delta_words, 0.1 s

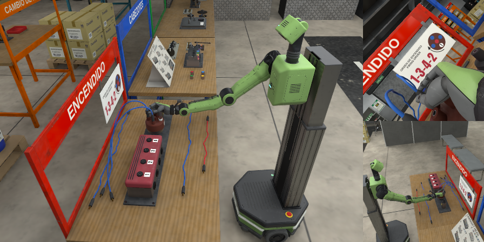R -230 967 1424, -74 -1 -67, -67 -9 74, 9, tips 18 34 124, 23 57 127, 3 57 124, -12 54 121. Base. Camera 1149, -2 59 81, 100 3 0

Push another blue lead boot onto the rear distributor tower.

R up 4 near 1 tipaway 0 close 9t502540478i496472486m501489495r501495498 B500500500
